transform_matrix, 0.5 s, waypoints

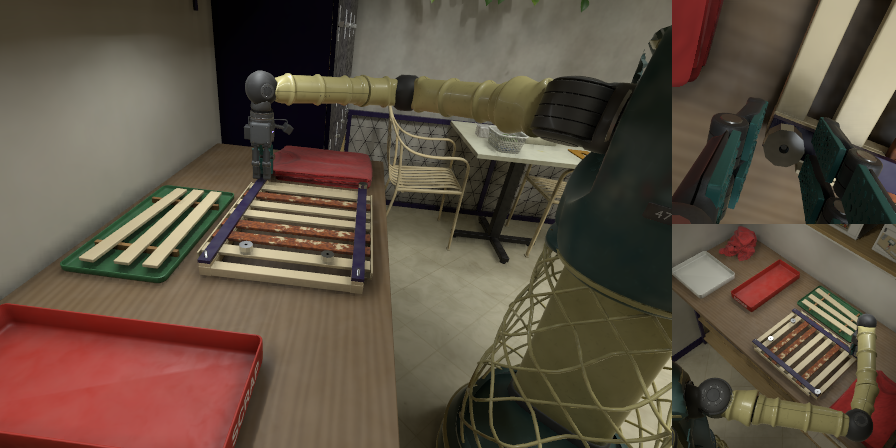R 424 -894 64, 0 -1 -100, 68 73 0, 36. Base. Camera 971 -38 457, -62 -61 -49, -73 68 8
matrix: -0.735 0.678 0.000 0.424 0.678 0.735 -0.006 -0.894 -0.004 -0.005 -1.000 0.064; gripper: 0.036
base: 0.000 0.000 0.000

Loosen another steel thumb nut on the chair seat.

matrix: -0.054 0.999 -0.004 0.424 0.999 0.054 -0.008 -0.894 -0.008 -0.004 -1.000 0.064
